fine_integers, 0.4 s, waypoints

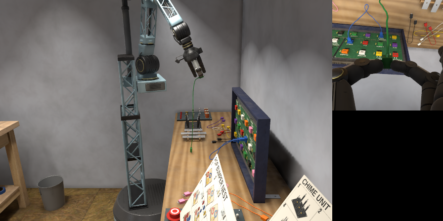R 324 -460 504, 38 -8 -92, 21 98 0, 12, tips 0 -20 157, 30 105 171, 0 15 161, -30 106 171. Base. Camera -142 -1966 753, 16 95 -28, 98 -18 -5
32420,-45980,50422,2966,27292,-589,1235,0,-2017,15684,3035,10466,17121,0,1549,16086,-3034,10595,17059,0,0,0

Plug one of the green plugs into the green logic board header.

32418,-45977,50430,3141,27276,-605,0,0,-1041,15096,3034,12023,16029,0,65,15278,-3034,12227,15922,0,0,-6
